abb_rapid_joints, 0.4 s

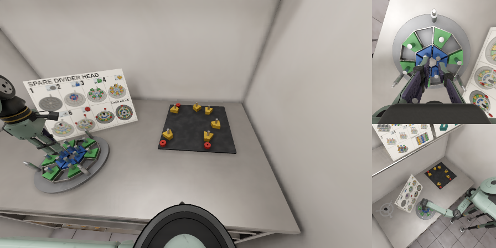R joints -95 104 82 72 80 101 82, 547 509 112, 0 1 -100, 88 47 0, 20. Torso joints 594. Base. Camera 239 -2 508, 73 -2 -68, -2 -100 0
MoveAbsJ [-95.0,103.6,82.4,72.3,79.5,101.2,82.4], vmax, fine, tool0;
g_MoveTo 20.1;
Set_torso [593.6];
Set_base [0.0,0.0,0.0];

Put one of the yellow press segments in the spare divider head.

MoveAbsJ [-97.5,104.9,79.6,91.3,74.7,99.8,65.2], vmax, fine, tool0;
Set_torso [592.6];
Set_base [0.0,0.1,0.0];
